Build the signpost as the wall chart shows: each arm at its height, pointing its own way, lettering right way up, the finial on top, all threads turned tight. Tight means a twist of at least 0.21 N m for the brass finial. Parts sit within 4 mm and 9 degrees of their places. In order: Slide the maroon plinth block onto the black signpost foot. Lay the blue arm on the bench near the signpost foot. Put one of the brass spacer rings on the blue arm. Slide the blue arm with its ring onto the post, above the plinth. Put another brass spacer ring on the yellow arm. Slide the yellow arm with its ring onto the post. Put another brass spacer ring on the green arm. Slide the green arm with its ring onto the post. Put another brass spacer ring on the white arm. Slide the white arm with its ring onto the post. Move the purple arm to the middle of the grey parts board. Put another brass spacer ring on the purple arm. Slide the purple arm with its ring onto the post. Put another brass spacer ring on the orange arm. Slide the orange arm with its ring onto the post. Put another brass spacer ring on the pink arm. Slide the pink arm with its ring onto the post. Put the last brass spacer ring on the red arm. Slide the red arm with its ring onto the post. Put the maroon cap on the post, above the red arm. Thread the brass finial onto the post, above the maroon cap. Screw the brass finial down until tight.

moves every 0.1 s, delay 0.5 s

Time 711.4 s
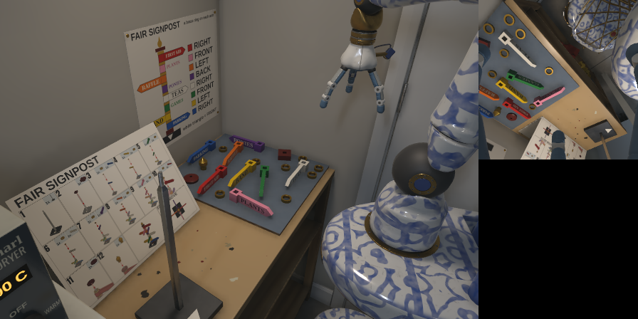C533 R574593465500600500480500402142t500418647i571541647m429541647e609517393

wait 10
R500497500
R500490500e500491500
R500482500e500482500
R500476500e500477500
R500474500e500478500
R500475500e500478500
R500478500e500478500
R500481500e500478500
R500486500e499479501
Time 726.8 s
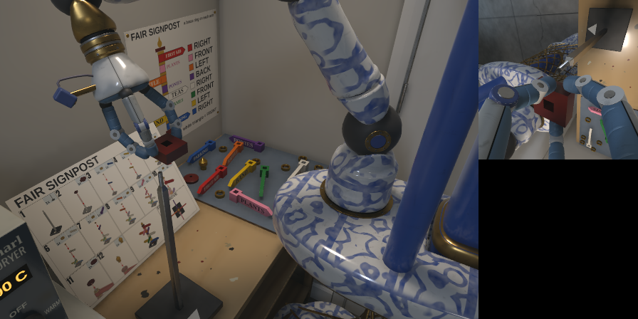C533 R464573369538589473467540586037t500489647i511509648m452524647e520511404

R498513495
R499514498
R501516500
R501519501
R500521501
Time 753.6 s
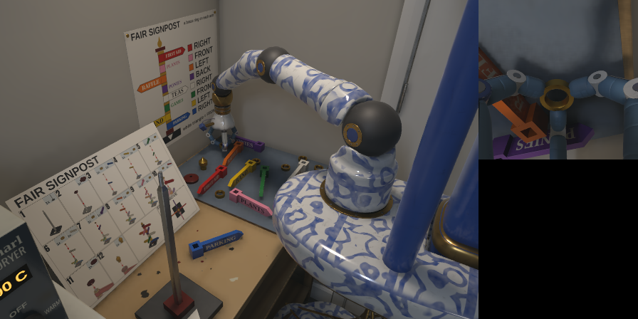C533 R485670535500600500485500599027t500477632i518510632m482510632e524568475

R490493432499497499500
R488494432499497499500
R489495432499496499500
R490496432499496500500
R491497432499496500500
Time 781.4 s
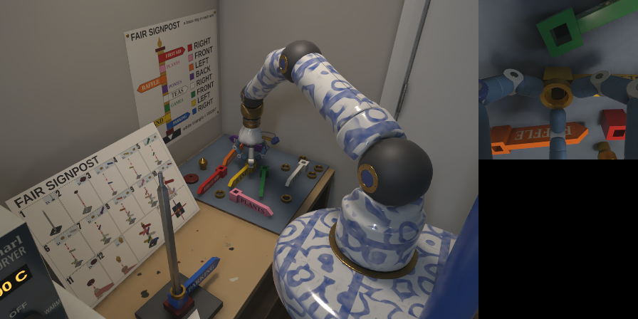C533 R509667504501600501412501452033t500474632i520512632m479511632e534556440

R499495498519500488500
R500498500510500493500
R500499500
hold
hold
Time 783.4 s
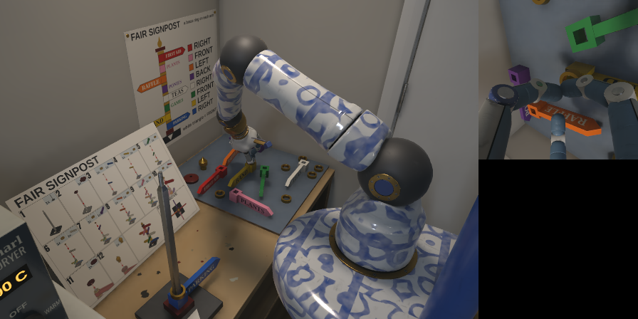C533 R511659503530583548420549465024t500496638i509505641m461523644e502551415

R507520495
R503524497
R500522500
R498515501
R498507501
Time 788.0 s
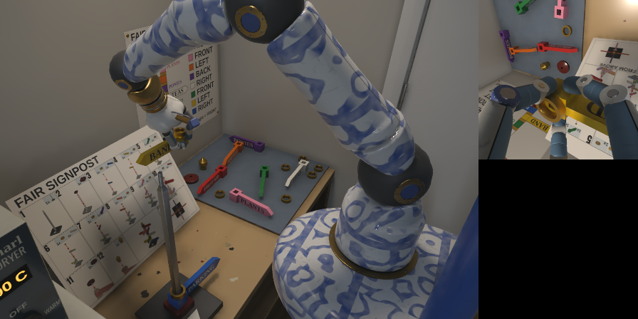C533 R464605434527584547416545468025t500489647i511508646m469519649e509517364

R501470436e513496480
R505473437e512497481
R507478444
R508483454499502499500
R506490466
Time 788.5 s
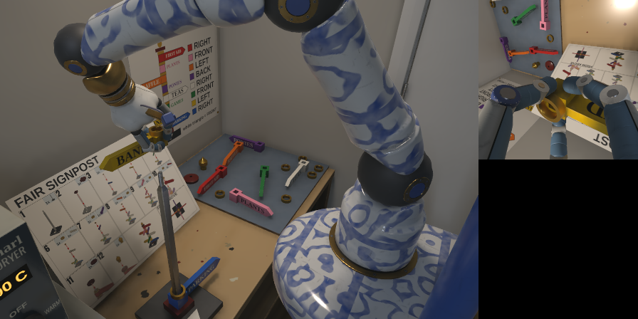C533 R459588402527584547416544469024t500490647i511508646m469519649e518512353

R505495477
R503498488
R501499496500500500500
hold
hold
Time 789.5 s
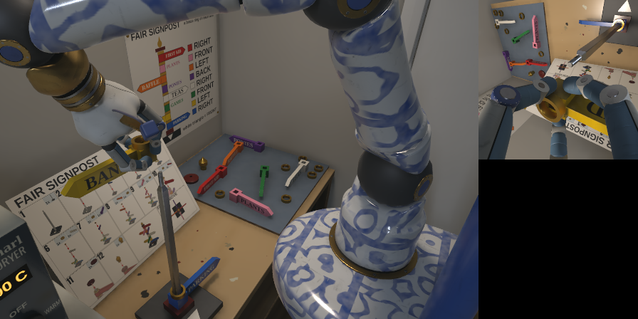C533 R464573366529584546415545471024t500490647i511508646m469519649e526509344

R502513499
R501516500
R500519501
R500520501
R500520500
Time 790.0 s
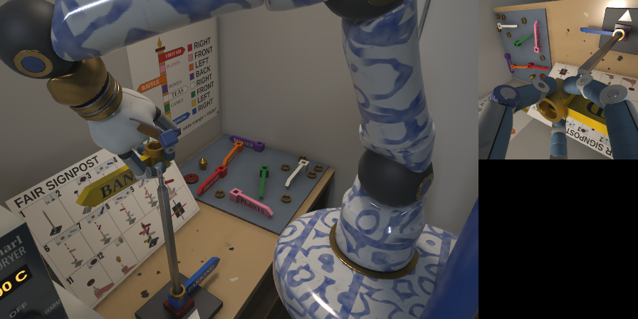C533 R470576363529583547416546471024t500490647i511508646m469519649e531507344

R500521499
R500525500
R500535500e491508490
R500545500
R500551500
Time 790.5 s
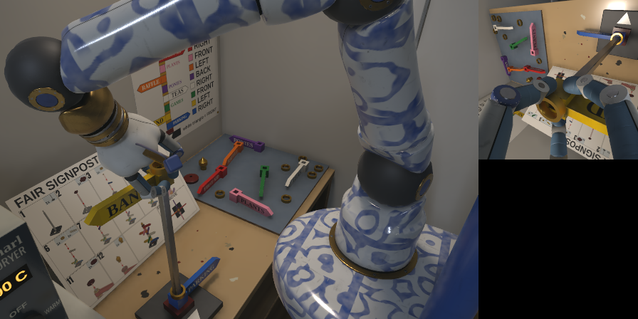C533 R470584363529583547416546471024t500490647i511508646m469519649e529508343

R500554500
R500556500
R500556500
R500556500
R500556500e478528486
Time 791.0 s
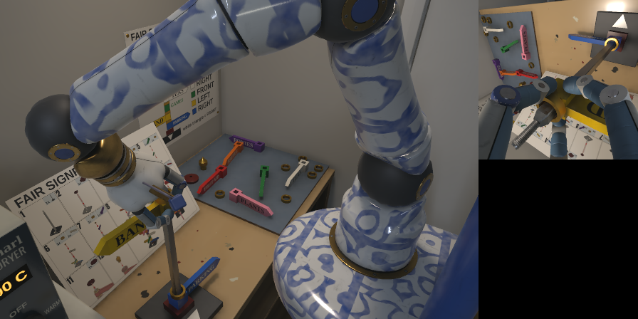C533 R470604363530583547416546471024t500490647i511508646m469519649e522514338

R500553500e479529487
R500548500e481528490
R500537501
R500524501
R500512500
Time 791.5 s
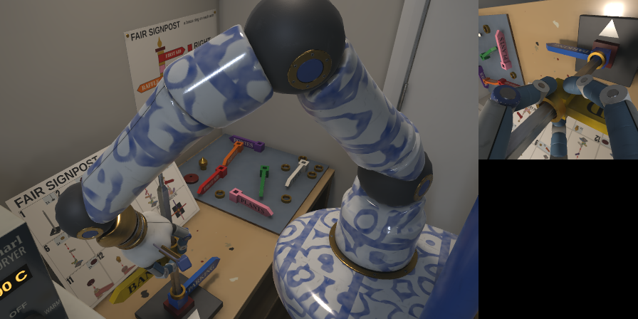C533 R470630363530583547416547471024t500490647i511508646m469519649e511524333

hold
hold
Rt500498499i499497501m491505500
Rt500497499i498495501m482510501
Rt500497498i497493501m481511500
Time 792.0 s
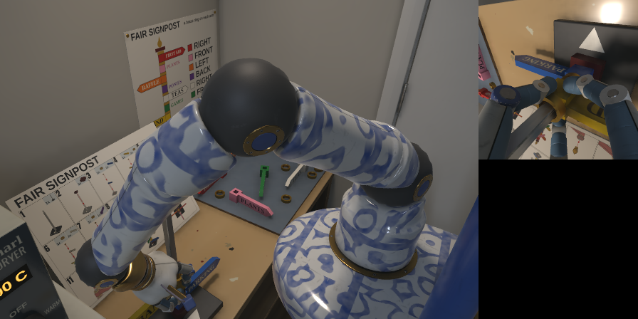C533 R470653363530583547416546471024t500490647i511508646m469519649e502537328

Ri496494500m485509499
Rt500500499i499500499m497502499
Rt500502501i500504499m502499500
Rt500504502i503508499m504498500
Rt500507502i504510499m503498500
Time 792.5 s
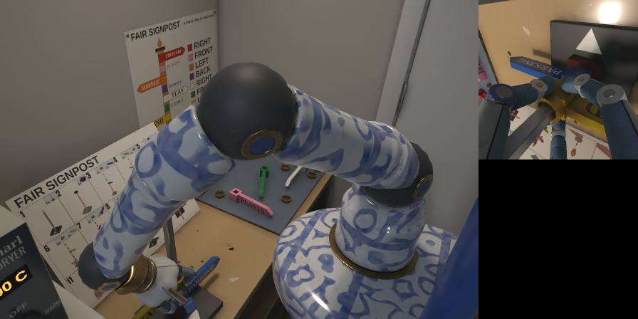C533 R470654363529583547416546471033t500487646i511505647m458525650e502538328

Ri503510499
Rt500505500
Rt500502498i499501500
Rt500500496i495494501
R499498501t500496495i495489500
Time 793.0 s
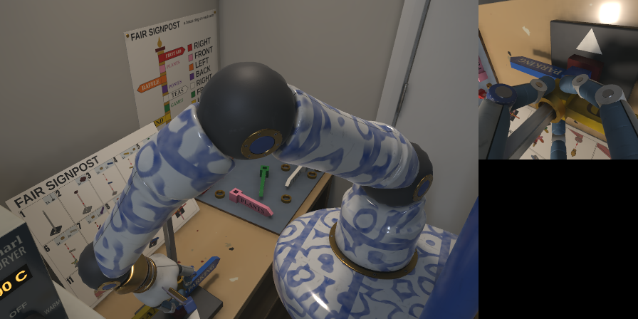C533 R470654363529583547416546471037t500488647i511506647m453528649e502538328

R501489500
R502477499
R502461499t500501503i500502500
R501448500m500500499
R500451500m500500498
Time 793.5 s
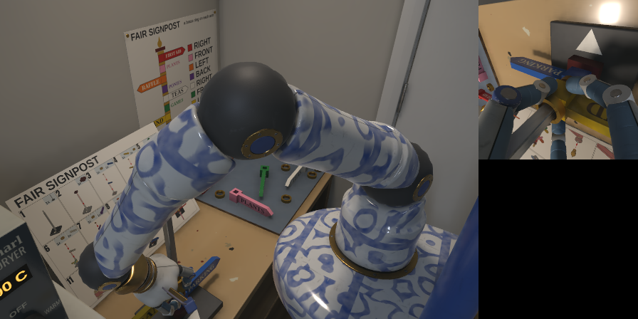C533 R471654362529583547416546471037t500490646i512509647m454527649e502538328

R500473500m499500498
hold
Rm499500499
R500499500500500500500
R500491500
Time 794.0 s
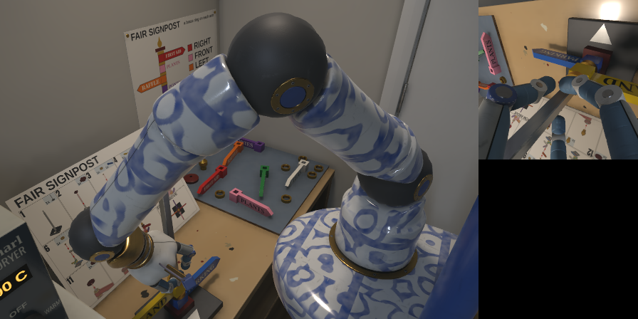C533 R471634362528584546416545470035t500488647i510505646m454527648e511524332

R500479500
R501463500
R500448500
R500438501
R500434501
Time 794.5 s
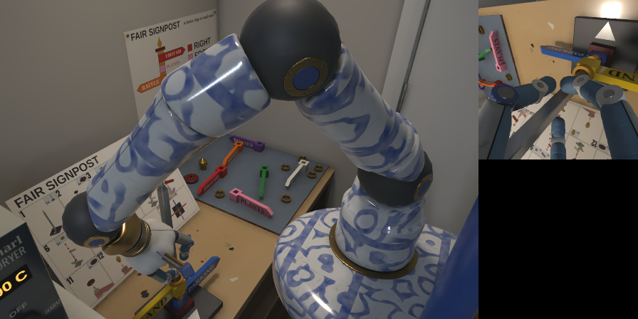C533 R471631362529584547416545470035t500489647i510505647m453527647e512523332

R500432501
R500431500
R500434500e516490509
R500439500e512493505
R500452500
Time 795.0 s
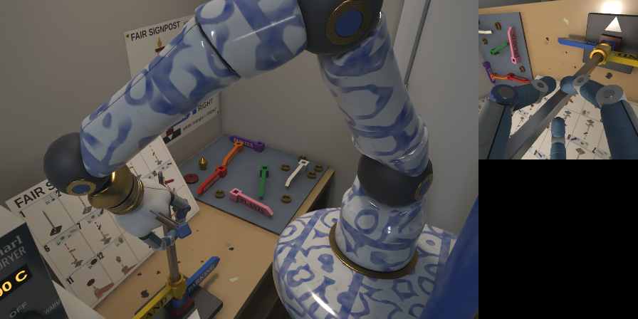C533 R471607362528584546416545470035t500489647i510505647m453527647e521514338

R500467501
R500482501
hold
hold
hold
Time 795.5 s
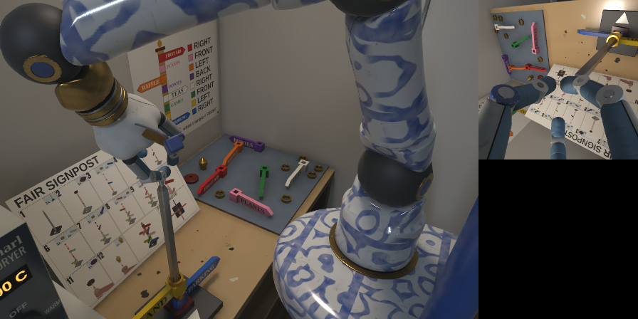C533 R471573362528584546416544470035t500489647i510506647m453527647e532506345

R491503507499501501500t500494501i503502499m501500500
R480509515498501501500t500477496i517510486m506497500
R473519528496502502500t500479490i517510486m510494498
R472528539494503504500t500487486m510494496
R479536548493504506500t500497490m510494491
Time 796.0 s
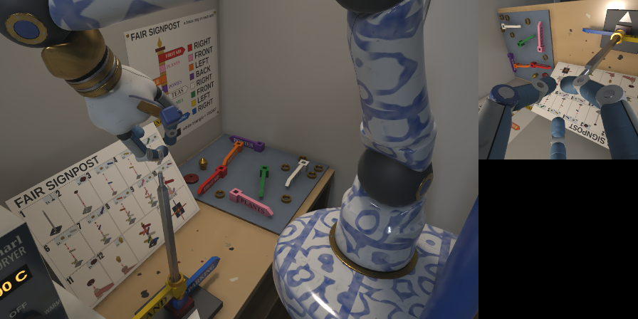C533 R471567362528584547416545470035t500489647i510506647m453527647e533505346

R486542552493504506500t500497498m511494488
R495545553493503506500m504498494
R501547553493503506500t500498501m504498495
R507547551493504507500t500501498e491504518
R511548550494504507500t500503497
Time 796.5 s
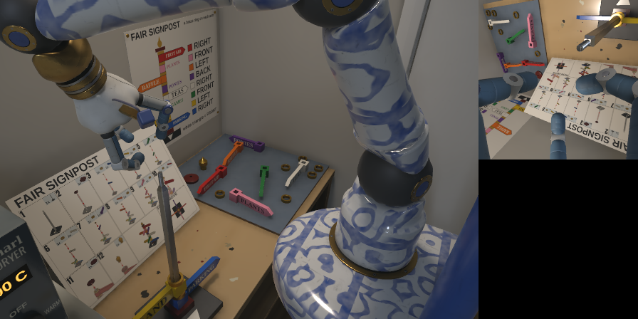C533 R460576375527588540413540471053t500468636i525515633m464521644e524509347

R516548549494504507500t500502501i498499499m502499499
R520549548494504507500t500504501i494496497m506496497
R523549546494503507500t500501499i501500500m500500499
R526549544494503506500i502501501m498501500
R528549542494504506500
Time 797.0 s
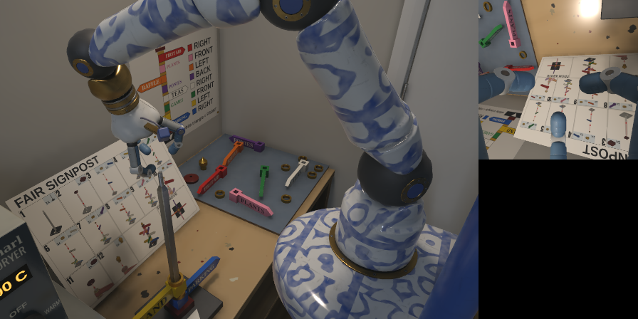C533 R458601401522594526408529473049t500466634i527516632m472516633e516512357

R530550541494504507500
R532550539494504507500
R534549538495504507500
R533546535495503506500
R531541530495503506500
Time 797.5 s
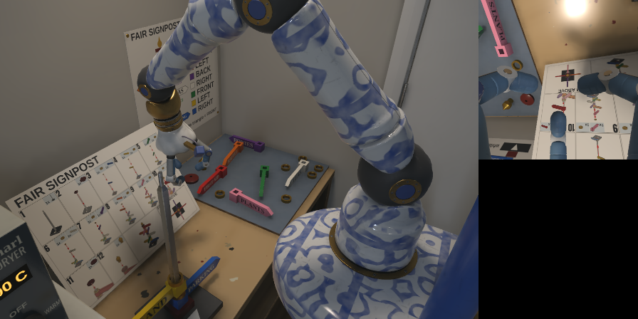C533 R470629427513598513404516478046t500469633i527515632m473516632e509518376

R524531522497503505500e508516537
R517521514498502504500e506511523
R508510506e504505512
R503503502e503501505
hold
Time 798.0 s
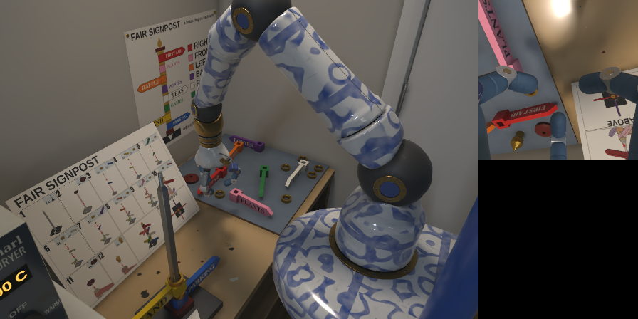C533 R485652444505600503402505482047t500469633i527515632m473516632e509525396

hold
hold
B497496500
B490490500
B483483500
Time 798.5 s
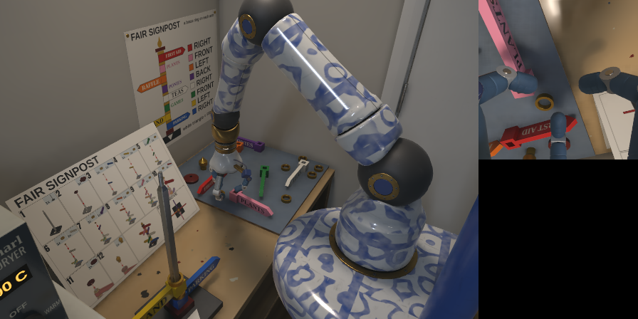C533 R491660449500600500401500485047t500469633i527515632m473516632e511531408

B478477500
B473471501
B469467501
B466465501
B465465500
B466465500
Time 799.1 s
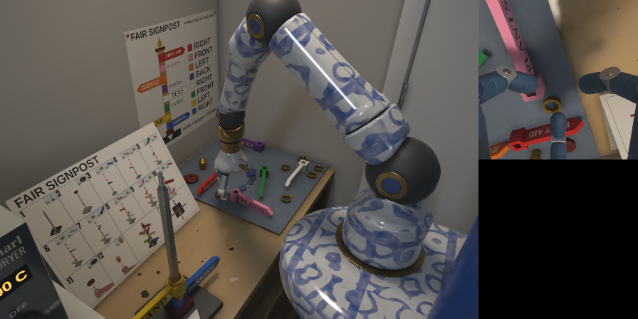C533 R497660451500600500401500485047t500469633i527515632m473516632e520530410

B469468500
B473472501
B478477501
B484483500
B491491500
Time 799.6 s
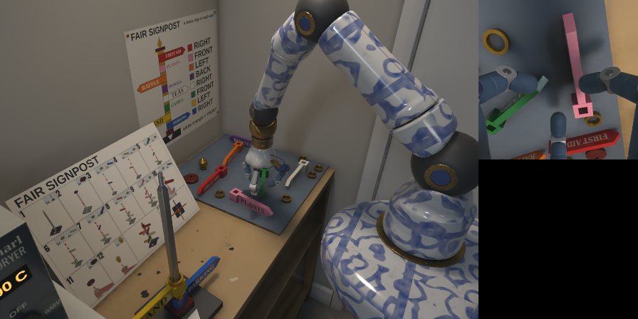C533 R518660456500600500401500485047t500469633i527515632m473516632e539530415

hold
hold
hold
hold
R500510501
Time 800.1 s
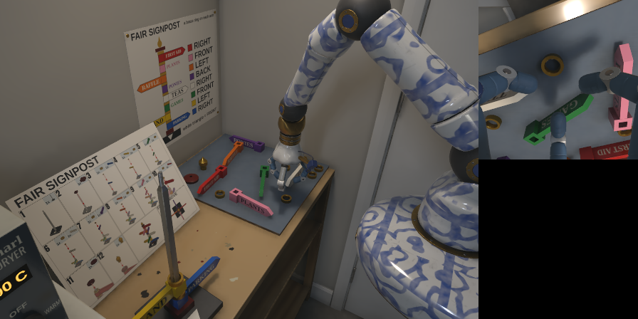C533 R536660461500600500401500485047t500469633i527515632m473516632e557530420

R500521501
R501532501
R501536501
R501531501
R501521500
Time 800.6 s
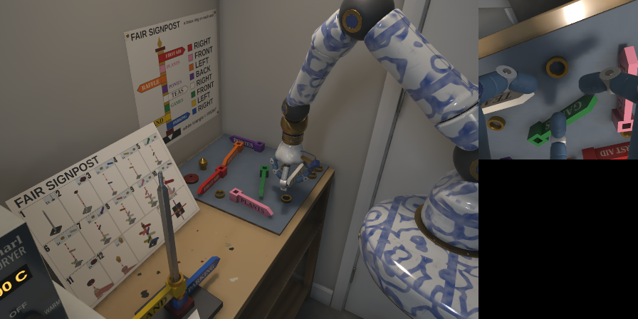C533 R537660461500600500401500484047t500469633i527515632m473516632e558531421

R500510500
hold
hold
Rt500501500i498499500m502499500
Rt500507500i493496500m507496500
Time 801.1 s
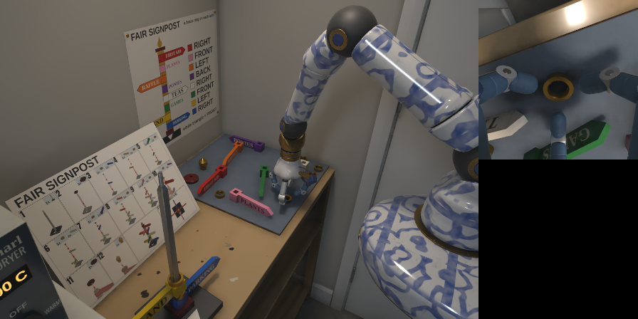C533 R537675462501600500401500484047t500469633i527515632m473516632e555541427

Rt500511500i490494500m510494500
Rt500511500i491495500m510494500
Rt500501499i498499499m502499499
Rt500502498i496498497m503498497
Rt500505496i492496494m507496494
Ri493496495
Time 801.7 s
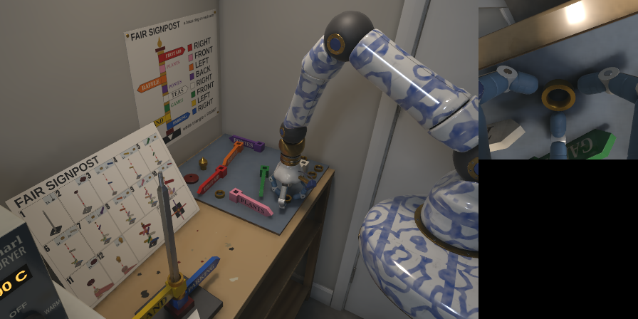C533 R537677462500600500401500484042t500471633i525514632m475515632e554543428

R500498500t500506498i492495496m508496497
R500490500
R500479501
R498471505500502500500t500506497m507496496
R495468511500503500500
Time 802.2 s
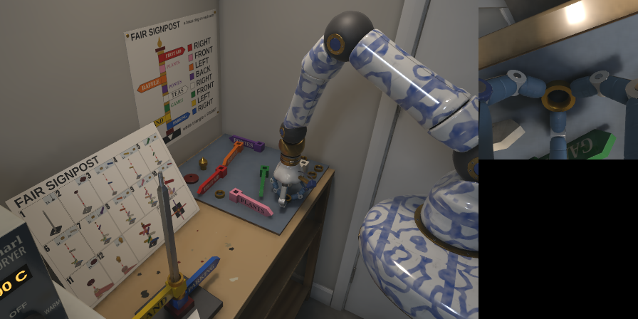C533 R537677462500600500401500484028t500478632i519511631m481511631e554543428

R490474520500505500500
R485482530500507500500
R480491541500510499500e490521508
R477496549500512500500e489532515
R478498550500512500500e492536518
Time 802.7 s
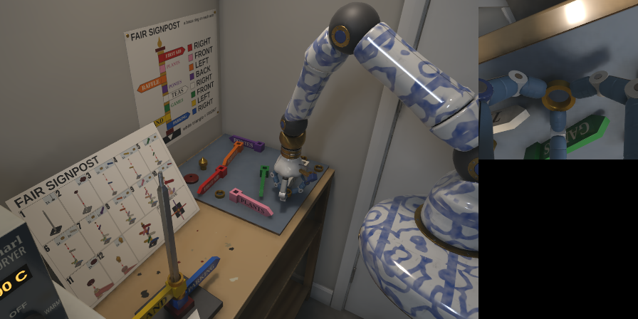C533 R537670463500600500401500485027t500479632i519511632m482510632e556538425

R482498546500511500500e496536519
R487498535501509501500
R492499523501506501500
R496499511
R499500504
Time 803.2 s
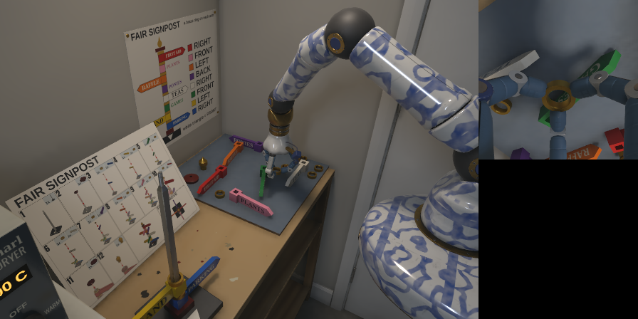C533 R527661483501600500400501503027t500479632i519511632m482510632e553547429

hold
hold
R500510500
R500520501
R500523501
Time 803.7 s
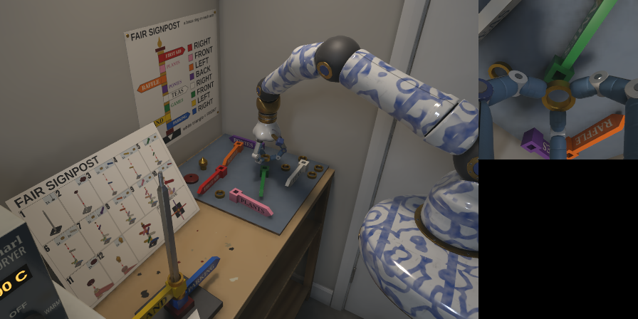C533 R522661496501600499401501514027t500479632i519511632m482510632e553556434

R500518500501500501500i493495496m508497496
R500510499
R500503500
hold
hold
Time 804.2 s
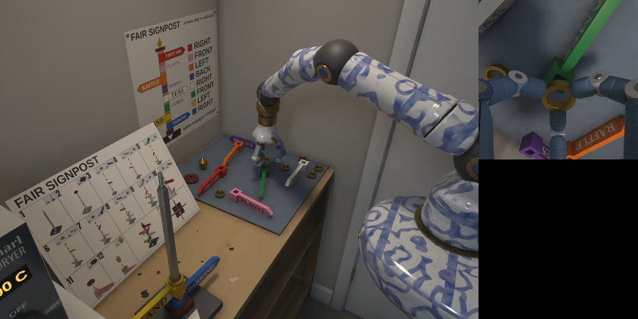C533 R522665496501600500401501514027t500479632i519511632m482510632e553559435

R500500500t500504498i494496497m506497497
R500501500t500501499i498499499m502499499
R500500500t500499500i501500500m499500500
R500497500t500499500i501501500m499501500
R500488499501500499500t500498500i501501500m498501500
R499478499504500499500t500498500i502501500m498501500
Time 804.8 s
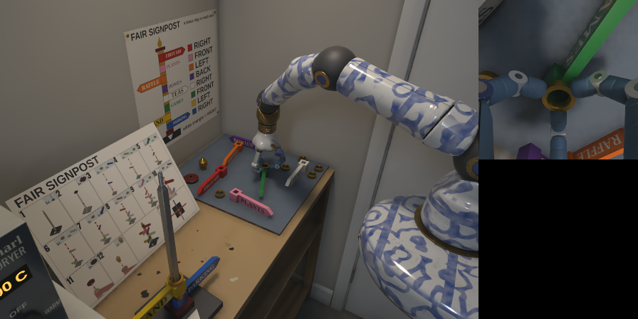C533 R522670496500600501401500514027t500479632i519510632m482511632e552562436

R496478498511500498500t500494500i505503500m495503500
R493485498519500497500t500493500i506503500m494504500
R490491496529500495500m495503500
R489493496534501495500i502502500
R490494496530500496500
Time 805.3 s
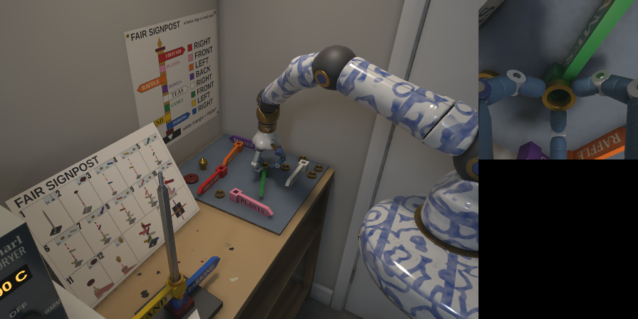C533 R522668496500600501401500514031t500477632i521512632m480512632e552561435

R492496498522500497500
R496498500512500498500
hold
R500500500502500499500
hold
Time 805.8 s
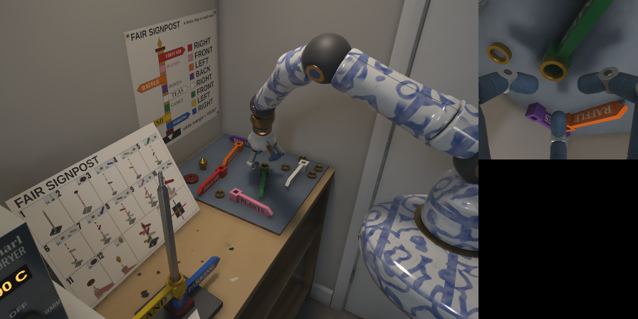C533 R518661496505592538401500514045t500470632i526515632m474515632e541552415

hold
Rt500495504i493496503m507496503
hold
Rt500495504i493495503m507495503
Ri493495503m507495503
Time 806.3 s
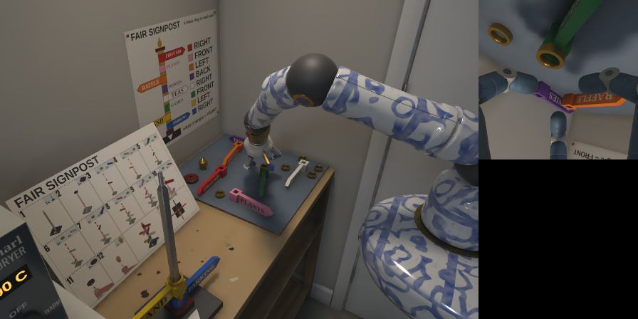C533 R516659496507583556401499514046t500469632i526515632m474515632e533557402

Ri492495502m508495502
Rt500499501i492496502m508496502
Ri492496502m508496502
Ri492496501m508496501
Ri492495501m508495501
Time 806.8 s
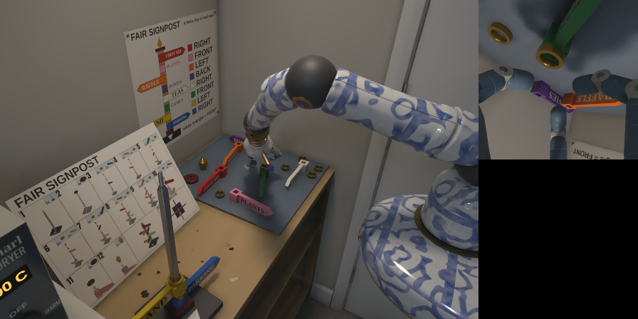C533 R516659496507582556401500514039t500464636i520512635m480512636e533557401

Rt500499501i496497502m504497502
Rt500499502i499499503m501499503
Rt500498503i501501504m499501504
R500501500t500496503i503502504m497502504
R501508500t500495503
